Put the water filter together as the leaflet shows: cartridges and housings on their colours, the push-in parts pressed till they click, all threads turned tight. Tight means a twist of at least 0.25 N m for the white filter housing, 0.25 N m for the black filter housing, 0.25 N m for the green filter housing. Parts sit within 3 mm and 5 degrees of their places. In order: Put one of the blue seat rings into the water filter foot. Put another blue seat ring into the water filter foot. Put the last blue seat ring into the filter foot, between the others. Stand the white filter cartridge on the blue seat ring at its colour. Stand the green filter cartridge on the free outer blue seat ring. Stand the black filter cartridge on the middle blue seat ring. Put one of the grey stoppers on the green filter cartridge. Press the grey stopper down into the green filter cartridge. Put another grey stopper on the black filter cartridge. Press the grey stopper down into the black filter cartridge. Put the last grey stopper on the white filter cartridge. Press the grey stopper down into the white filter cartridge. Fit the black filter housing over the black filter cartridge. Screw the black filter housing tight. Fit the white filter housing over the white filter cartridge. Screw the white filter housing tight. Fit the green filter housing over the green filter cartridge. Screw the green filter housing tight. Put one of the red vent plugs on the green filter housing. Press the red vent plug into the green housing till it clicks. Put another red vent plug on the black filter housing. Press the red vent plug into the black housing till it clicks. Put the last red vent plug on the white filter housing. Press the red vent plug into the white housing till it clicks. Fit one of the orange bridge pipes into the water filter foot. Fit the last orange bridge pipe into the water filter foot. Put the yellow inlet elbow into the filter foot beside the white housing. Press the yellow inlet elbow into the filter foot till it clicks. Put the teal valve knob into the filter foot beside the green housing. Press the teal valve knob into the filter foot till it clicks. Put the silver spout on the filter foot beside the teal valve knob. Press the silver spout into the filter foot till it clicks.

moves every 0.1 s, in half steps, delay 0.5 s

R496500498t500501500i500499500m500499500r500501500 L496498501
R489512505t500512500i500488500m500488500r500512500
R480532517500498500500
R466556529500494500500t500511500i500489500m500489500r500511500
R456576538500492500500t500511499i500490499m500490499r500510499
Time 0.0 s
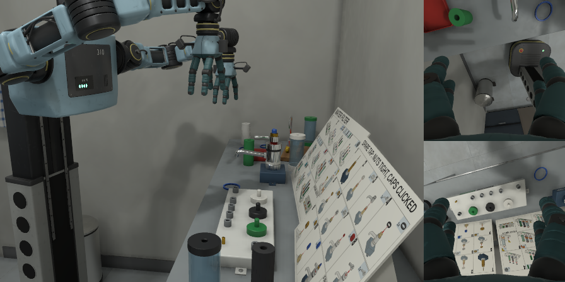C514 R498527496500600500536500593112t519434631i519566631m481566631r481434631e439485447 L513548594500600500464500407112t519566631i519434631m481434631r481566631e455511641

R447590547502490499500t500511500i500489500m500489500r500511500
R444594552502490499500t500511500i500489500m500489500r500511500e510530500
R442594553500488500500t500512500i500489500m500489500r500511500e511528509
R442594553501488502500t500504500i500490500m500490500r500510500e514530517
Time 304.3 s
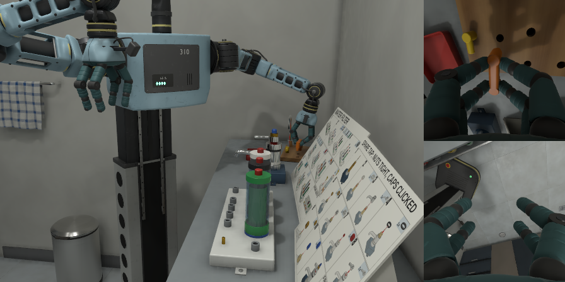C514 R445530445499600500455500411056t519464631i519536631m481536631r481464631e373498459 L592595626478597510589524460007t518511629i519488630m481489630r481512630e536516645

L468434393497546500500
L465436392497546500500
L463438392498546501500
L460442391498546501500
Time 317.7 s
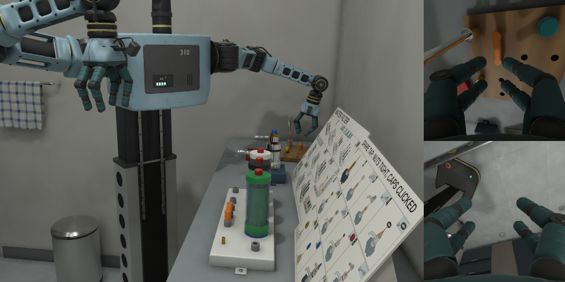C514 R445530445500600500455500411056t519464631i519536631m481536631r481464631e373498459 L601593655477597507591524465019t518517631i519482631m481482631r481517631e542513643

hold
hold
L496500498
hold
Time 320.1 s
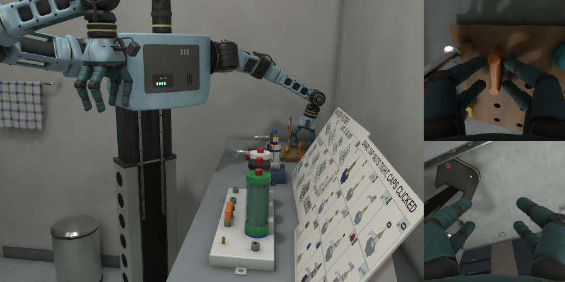C514 R445530445500600500455500411056t519464631i519536631m481536631r481464631e373498459 L600608657477597508592524470023t518519631i519480631m481480631r481519631e546519640

Lt501486493i500522488m500523487r500477488
L498498501t500473483i500540470m500541469r500459470
L498486501t500465474i500547455m500548453r500451453
L499470498t500467476i500546457m500546455r500452454
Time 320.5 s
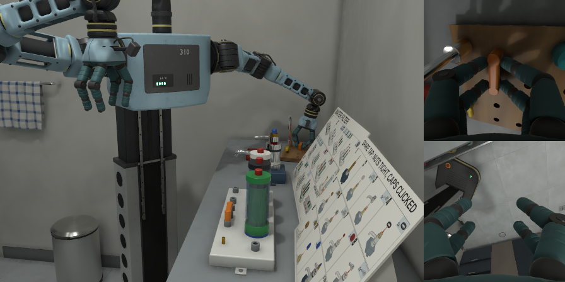C514 R445530445500600500455500411056t519464631i519536631m481536631r481464631e373498459 L600608657477597508592524470013t518515631i519485631m481486632r481515631e546519640

L498458484500508500500r500453455
L499452467500516500500t500468477
L500450444499524498500
L498448428499530498500e478476513
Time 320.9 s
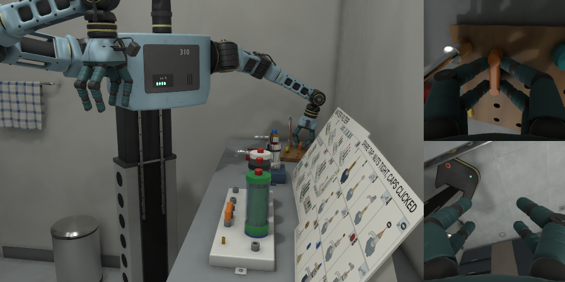C514 R445530445499600500455500411056t519464631i519536631m481536631r481464631e373498459 L600608657477597508592524470008t519512630i519488630m481489630r481513631e546519640

L496444412499536498500e475478513
L491440401499542498500e483482510
L487438392497544500500e486484508
L482438388497546500500e492486506
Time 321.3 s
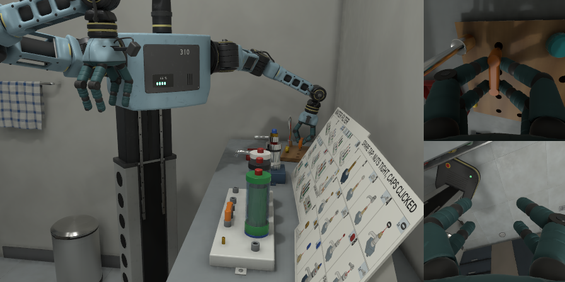C514 R445530445499600500455500411056t519464631i519536631m481536631r481464631e373498459 L601600653478597509591524465007t518511629i519489630m481489630r481512630e543514642

L478440389497546500500e498490504
L475442388497546500500e503494500
L470444389497546500500
L468444388496546501500
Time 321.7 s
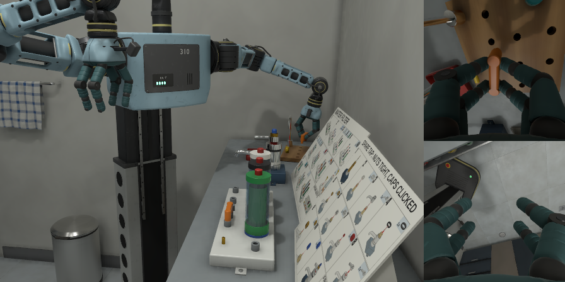C514 R445530445499600500455500411056t519464631i519536631m481536631r481464631e373497459 L600590638482597514580523445007t518511629i519489630m481489630r481512630e539510645

L465446388496546501500
L462446387497546502500e530502486
L458448388497546502500e538506481
L456448389497546502500e544508476
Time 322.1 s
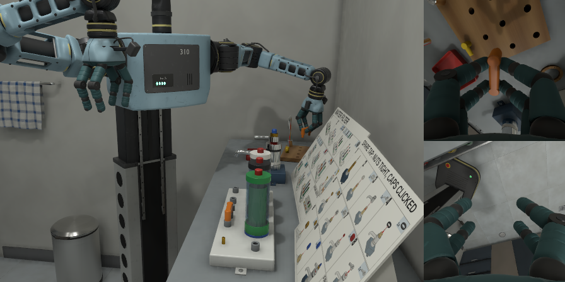C514 R445530445499600500455500411056t519464631i519536631m481536631r481464631e373498459 L597581620487598517564522427006t518511629i519489630m481489630r481512630e538509645

L453450391496546501500
L451452393496546501500
L448454392496546501500
L445456392497546502500
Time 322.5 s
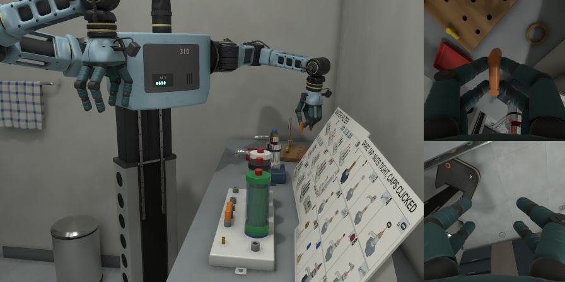C514 R445530445499600500455500411056t519464631i519536631m481536631r481464631e373498459 L590570597493598519538520410006t518511629i519489630m481489630r481512630e543508642

L443458391497546502500
L440458391497548502500
L437460393497548502500
L435462394497546502500
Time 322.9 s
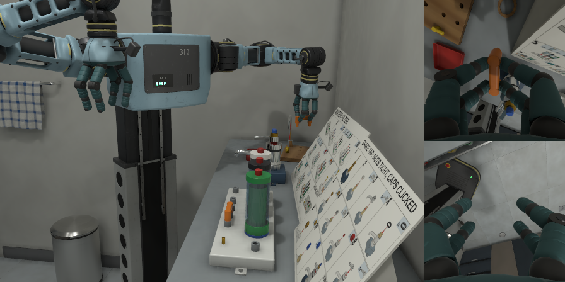C514 R445530445499600500455500411056t519464631i519536631m481536631r481464631e373498459 L582561578499598519510519402006t518511629i519489630m481489630r481512630e553509636

L433466395497546502500
L431470395497546502500e556486382
L426474395496546505500t500468478r500453454
L424476397497546502500
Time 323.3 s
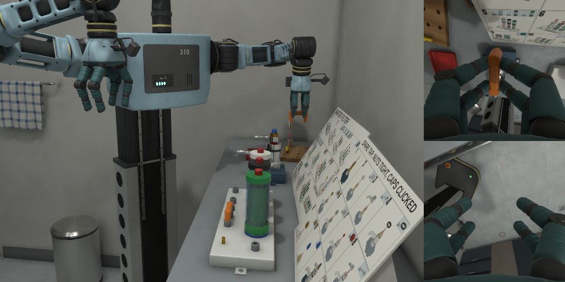C514 R445530445499600500455500411056t519464631i519536631m481536631r481464631e373498459 L573554561504598518486518403006t518511629i519489630m481489630r481512630e563508627

L423482398497546502500
L420488397497546502500e510476365
L417496400498546504500e498468372
L415506404498548504500
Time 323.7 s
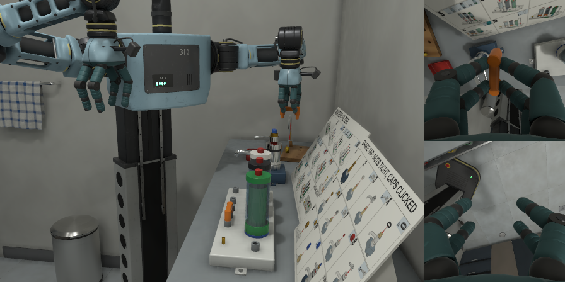C514 R445530445499600500455500411056t519464631i519536631m481536631r481464631e373498459 L562548542508599515458517411006t518511629i519489630m481489630r481512630e575507607

L414518406498548504500
L415532411496546505500
L419550417496546505500
L424566427497546502500
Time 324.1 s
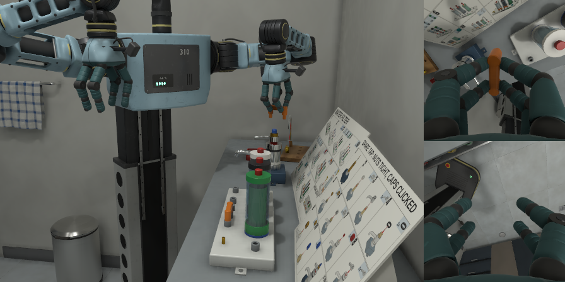C514 R445530445499600500455500411056t519464631i519536631m481536631r481464631e373498459 L546545521511599511432515428006t518511629i519489630m481489630r481512630e579502577

L433584440497546502500
L442598453497546502500
L456608465498546504500
L468608476498544504500
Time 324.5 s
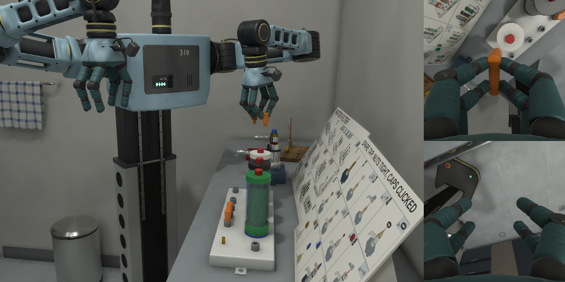C514 R445531445500600500455500411056t519464631i519536631m481536631r481464631e373498459 L531549504511599507414514451006t518511629i519489630m481489630r481512630e574502556

L480600485498538504500
L487586492497532502500e490530490
L493576497497528502500
L497570500498526501500
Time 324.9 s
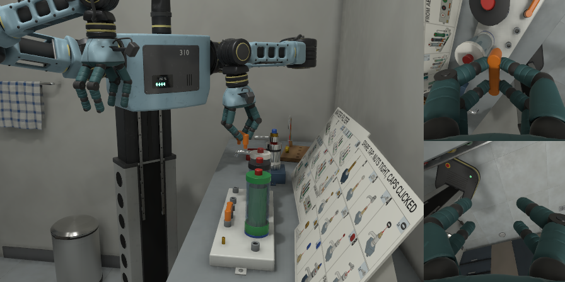C514 R445531445500600500455500411056t519464631i519536631m481536631r481464631e373498459 L519564494512599504403512477006t518511629i519489630m481489630r481512630e568509543

L498562501498522501500
L500550500498518501500
L501532502
hold
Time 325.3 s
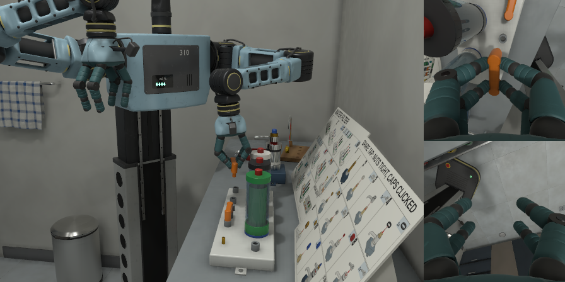C514 R445530445500600500455500411056t519464631i519536631m481536631r481464631e373498459 L515579491511599501401511498006t518511629i519489630m481489630r481512630e566515541

hold
hold
L500498503t500469479m500547454r500453453
hold
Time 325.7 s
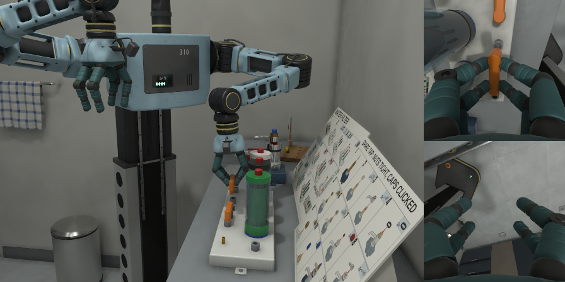C514 R445531445500600500455500411056t519464631i519536631m481536631r481464631e373498459 L515591490510600499401510512006t518511629i519489630m481489630r481512630e565519540

hold
L501498504
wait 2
L502498503
hold
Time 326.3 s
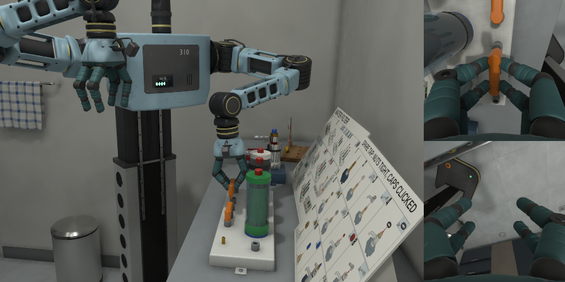C514 R445531445500600500455500411056t519464631i519536631m481536631r481464631e373498459 L515593490510600499401510514006t518511629i519489630m481489630r481512630e565520541

hold
L501510504500500497500
L501522504500500493500
L499526506
L501524504
L501522504
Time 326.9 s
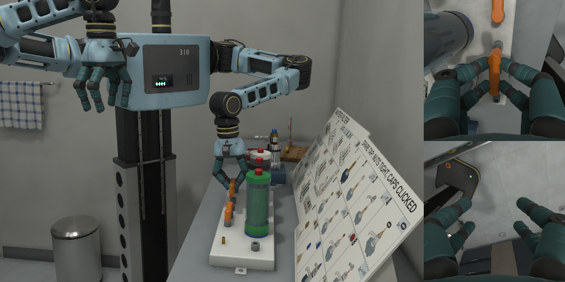C514 R445531445500600500455500411056t519464631i519536631m481536631r481464631e373498459 L515593490510600499401510514006t518512629i519489630m481489630r481512630e565520541

L500520503
L500516503
L500514503
L500514503
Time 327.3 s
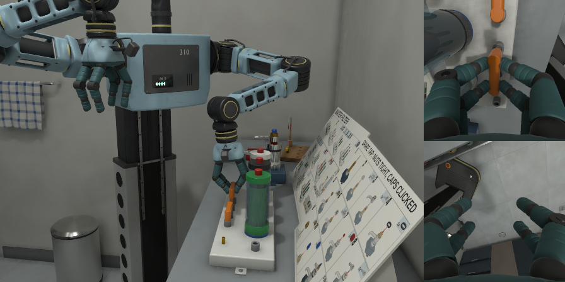C514 R445531445500600500455500411056t519464631i519536631m481536631r481464631e373498459 L515596491513599499402513514006t518512629i519489630m481489630r481512630e564521540

L500516503
L501518502
L502524503
L502530503t500468477r500454456
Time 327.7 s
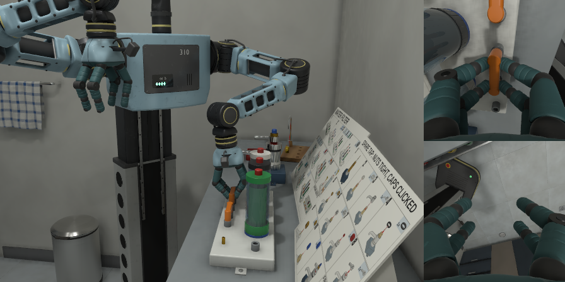C514 R445531445500600500455500411056t519464631i519536631m481536631r481464631e373498459 L515600491513599499402513513006t518512629i519489630m481489630r481512630e564523540

L502534503
hold
L502532503
L502524503
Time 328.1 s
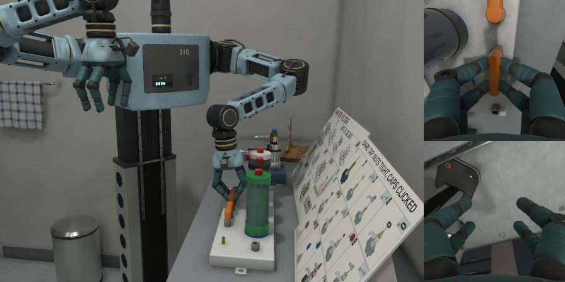C514 R444530445500600500455500411056t519464631i519536631m481536631r481464631e373498459 L515601491513599498402513513006t518511629i519489630m481489630r481511630e563524539

L503502498500500500500
R503500498
hold
hold
hold
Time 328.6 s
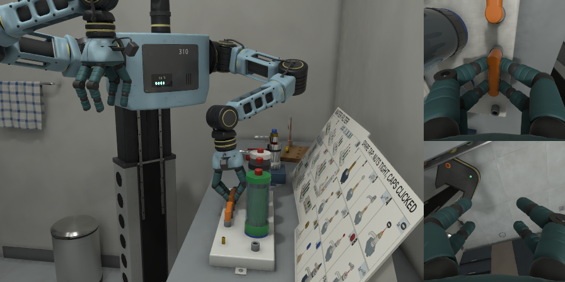C514 R444530446500600500455500411056t519464631i519536631m481536631r481464631e373498459 L515601491514599498402514513006t518511628i519489630m481489630r481511630e563524539

L503502500
L501500502
hold
L500498503
hold
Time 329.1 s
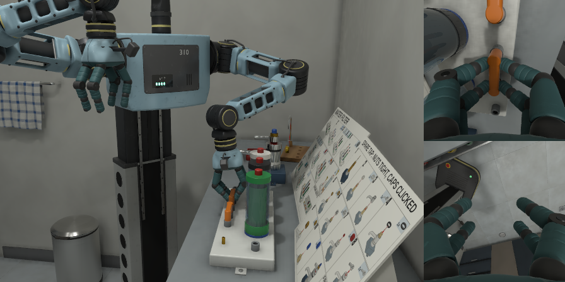C514 R445531445500600500455500411056t519464631i519536631m481536631r481464631e373498459 L515601491514599498402514513006t518511629i519489630m481489630r481512630e563524539

L502494503498500501500
hold
hold
hold
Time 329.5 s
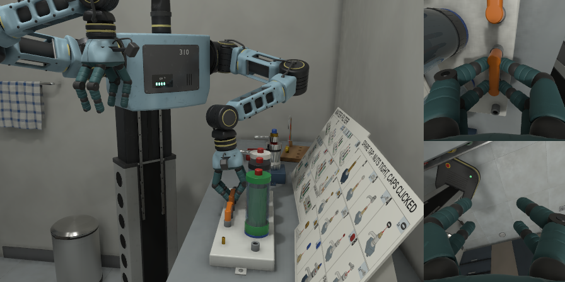C514 R445531445500600500455500411056t519464631i519536631m481536631r481464631e373498459 L515601491514599498402514514006t518511629i519489630m481489630r481512630e563524539

L501496502t500471481i500542465m500543463r500457464
L501498502500498500500t500487494i500521489m500521489r500479489
Lt500501500i500499500m500499500r500501500
Lt500502500i500498500m500498500r500502500
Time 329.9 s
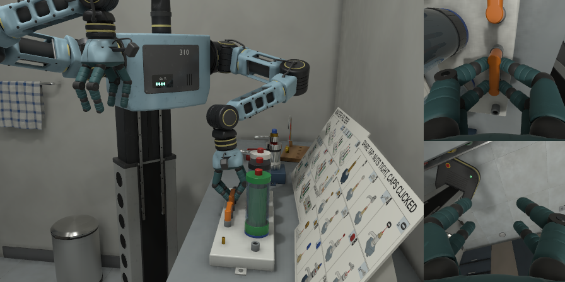C514 R445531445500600500455500411056t519464631i519536631m481536631r481464631e373498459 L515601491513599498402513513006t518512629i519489630m481489630r481512630e563524540

L500490503i500498500
L500478503498502501500
L495460503
L487444506r500499499
L474430508501504502500t500499500i500499500m500498500r500501500
L463420514501510502500t500501501i500497500m500497500r500502500
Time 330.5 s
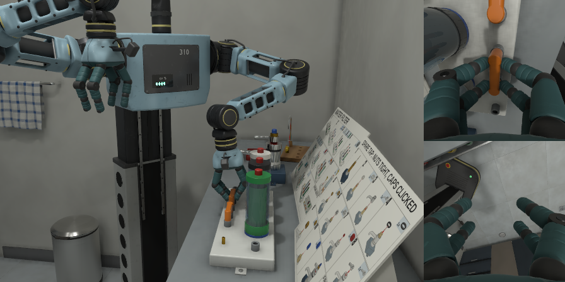C514 R445531445500600500455500411056t519464631i519536631m481536631r481464631e373498459 L515601491513599499402513513012t518515629i519487630m481486631r481515631e563523539

L469404522501514502500t500503502i500497501m500496501r500503501
L486394532501514502500i500497501
L520396542502514503500
L550404550502514503500t501501500m500499500r500501500
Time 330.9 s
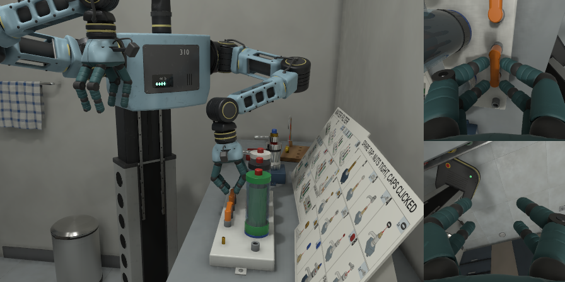C514 R445531445500600500455500411056t519464631i519536631m481536631r481464631e373498459 L514593491513599498402513514012t518514629i519486630m481486630r481514630e564520539

L577418553502514503500r500501500
L591430553502516503500t500501500
L600442552502516503500
L605450551502516503500
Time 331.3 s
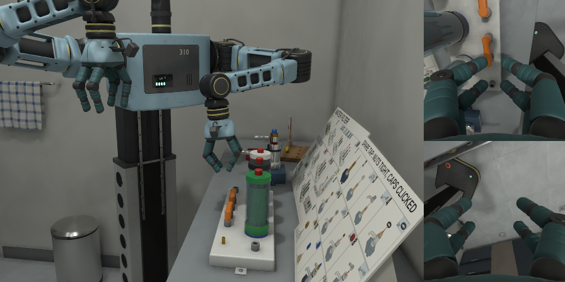C514 R444531445500600501455500411056t519464631i519536631m481536631r481464631e373498459 L509578494512599497403512520017t518516631i519483630m481483631r481517631e565514539

L607460551502514503500
L605468551504514502500
L594482546503512500500
L575492540503510500500
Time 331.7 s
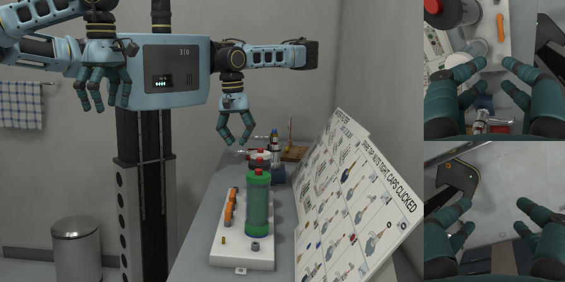C514 R445531445500600501455500411056t519464631i519536631m481536631r481464631e373498459 L523562503509600496405509531019t519517631i519483631m481482631r481518631e576506559

L546500526
L521500512
L505500504
hold
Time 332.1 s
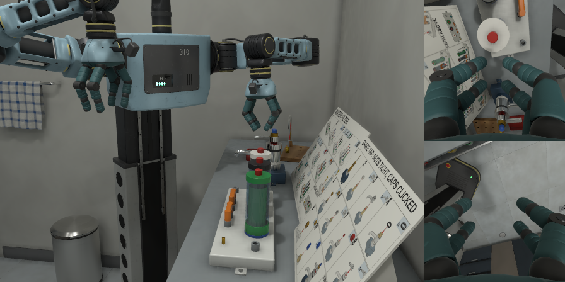C514 R445531445500600501455500411056t519464631i519536631m481536631r481464631e373498459 L541554512506600496408507539019t518518631i519483631m481482631r481518631e580505580

hold
B500500501
B499502508
B497506520
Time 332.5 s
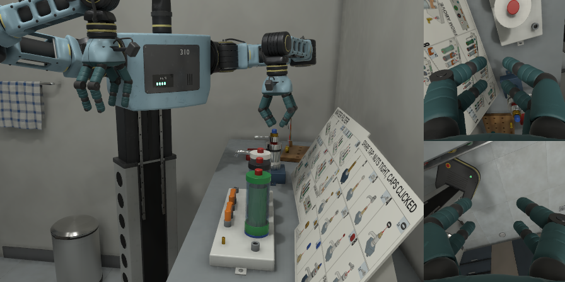C514 R445531445500600500455500411056t519464631i519536631m481536631r481464631e373498459 L549554516506600497410506542019t518518631i519483631m481482631r481518631e580506586

B494510535
B491513548
B489516559
B488519567
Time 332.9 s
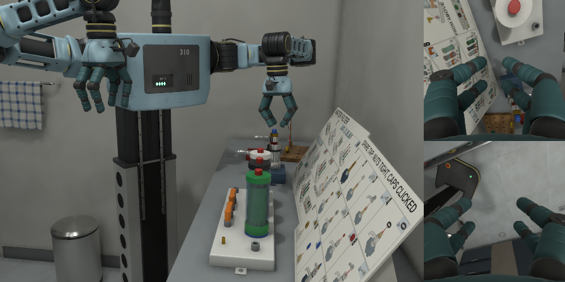C514 R445531445500600500456500410056t519464631i519536631m481536631r481464631e374498459 L549554516506600497410506542019t518518631i519483631m481482631r481518631e579506587

B488520571
B487520573
B487519572
B488518567
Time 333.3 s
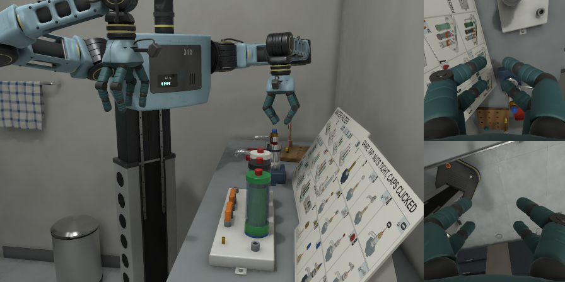C514 R461531450500600501466500406056t519464631i519536631m481536631r481464631e391498455 L556554532506600498405506531019t518518631i519483631m481482631r481518631e577506610

B489516559
B491513549
B494510537
B496506523
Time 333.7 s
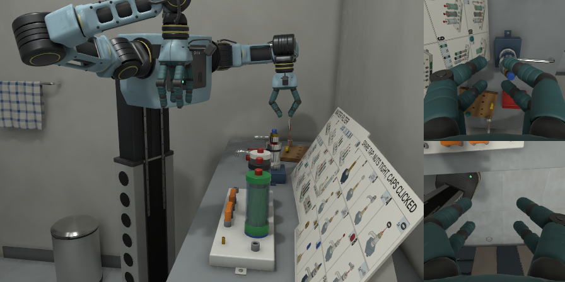C514 R488531464499600500487500401056t519464631i519536631m481536631r481464631e419498454 L563554565506600499401506510019t518518631i519483631m481482631r481518631e566506646

L499498496500500500500
hold
L495498496
hold
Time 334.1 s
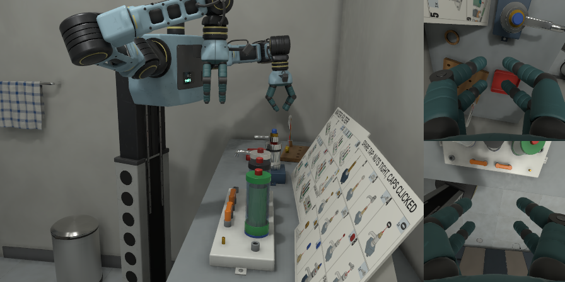C514 R506530479499600500504500400056t519464631i519536631m481536631r481464631e438498456 L563554592506600500400506493019t518518631i519483631m481482631r481518631e554506669

hold
hold
hold
hold
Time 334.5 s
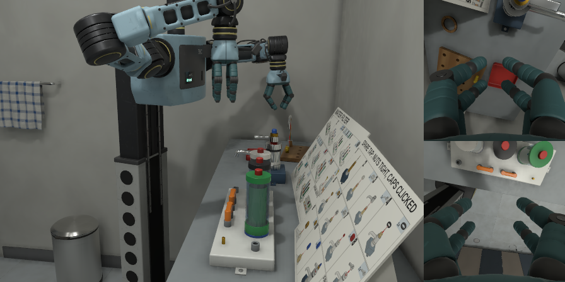C514 R508531481499600500507500400056t519464631i519536631m481536631r481464631e439498457 L563554595506600500401506491019t518518631i519483631m481482631r481518631e553506671

hold
L507520517500504500500
L519542538501508502500
L531566561500514503500
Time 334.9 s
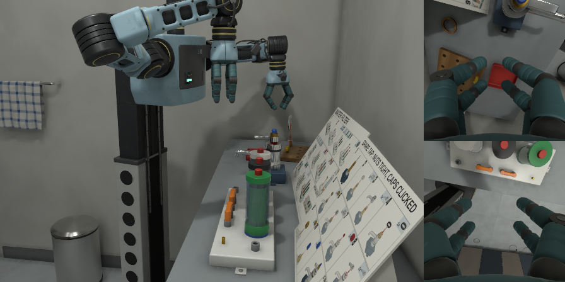C514 R508531481499600500507500400056t519464631i519536631m481536631r481464631e439498457 L562554595506600500401506491019t518518631i519483631m481482631r481518631e553506671

L540578577500516503500
L544584589500520503500
L544582594500520503500
L544580596500520503500
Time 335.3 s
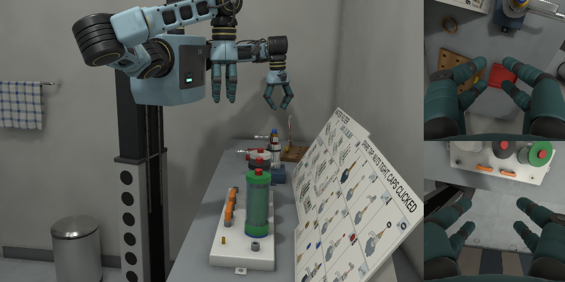C514 R508531481499600500507500400056t519464631i519536631m481536631r481464631e439498457 L563556596506600500401506492019t518518631i519483631m481482631r481518631e551507673

L542578598501520502500
L538578598502520503500
L533576595502520503500
L524572579501518502500
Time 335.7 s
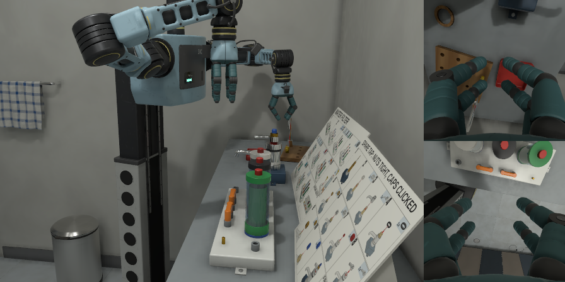C514 R508531481499600500507500400056t519464631i519536631m481536631r481464631e439498457 L570568607504600500400504501019t518518631i519483631m481482631r481518631e544511681

L514562558501514502500
L505540531
L499518513
hold
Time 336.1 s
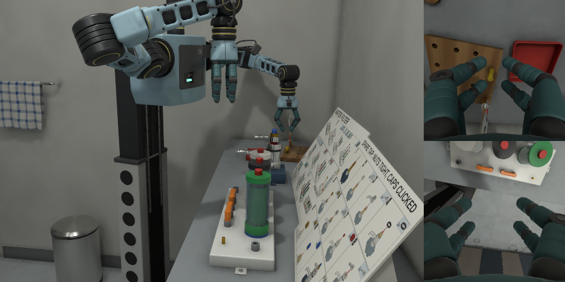C514 R508531481499600500507500400056t519464631i519536631m481536631r481464631e439498457 L579585627501600499401501515019t518518631i519483631m481482631r481518631e535513689

hold
hold
hold
hold
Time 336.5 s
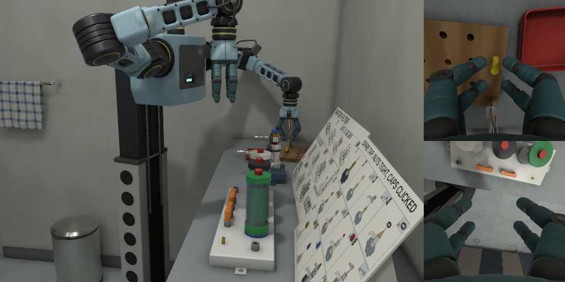C514 R508531481499600500507500400056t519464631i519536631m481536631r481464631e439498457 L581595636499600500403499522019t518518631i519483631m481482631r481518631e533513690

L499500498
hold
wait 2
L497516500499510498500t500503500i500496500m500497500r500503500
L496534501499516498500
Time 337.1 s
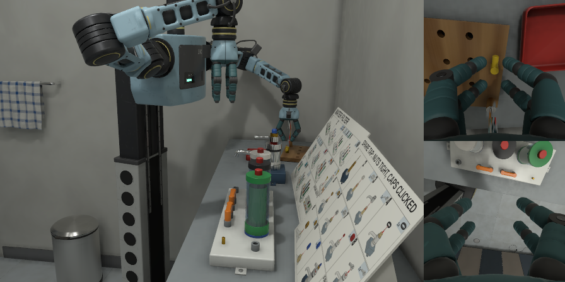C514 R508531481499600500507500400056t519464631i519536631m481536631r481464631e439498457 L581595637500600500403500523019t518518631i519483631m481482631r481518631e533514690

L496550501500514500500i500497500
L496552501500508500500
L496546501
L497534500
L498518501
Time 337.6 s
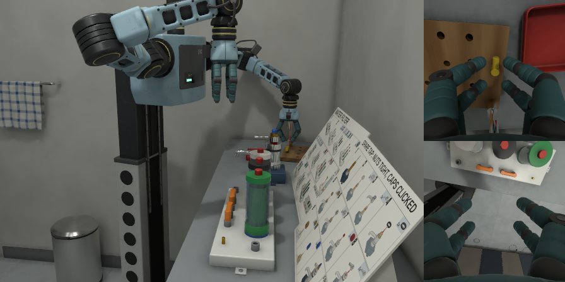C514 R508531481499600500507500400056t519464631i519536631m481536631r481464631e439498457 L581598636500600500404500527024t518520631i519480631m481480631r481520631e534514690

hold
hold
hold
L497500502t500496500i500505500m500505500r500495500
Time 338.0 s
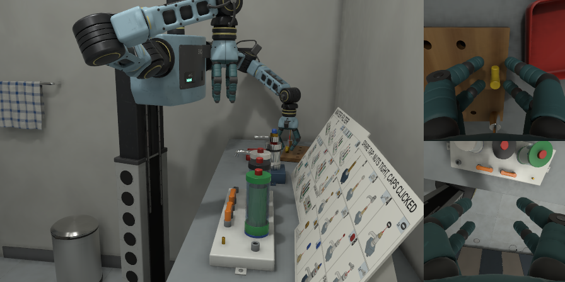C514 R508531481499600500507500400056t519464631i519536631m481536631r481464631e439498457 L581606636500600500405500530025t518521631i519479631m481479631r481521631e535516688

hold
Lt500496500m500505500
Lt500496500i500505500m500505500r500495500
Lt500496500i500505500m500505500r500495500
L498498501t500496500m500505500r500495500
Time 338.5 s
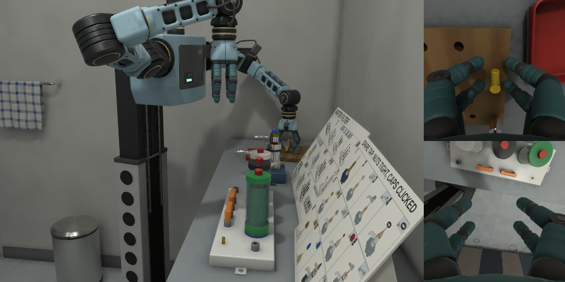C514 R508531481499600500507500400056t519464631i519536631m481536631r481464631e439498457 L581607636500600500405500530025t518521631i519479631m481479631r481521631e536517688

Lt500496500i500505500m500500499r500501500
Lt500496500i500505500m500500499
L498500501t500495500
L498498501t500495500i500505500
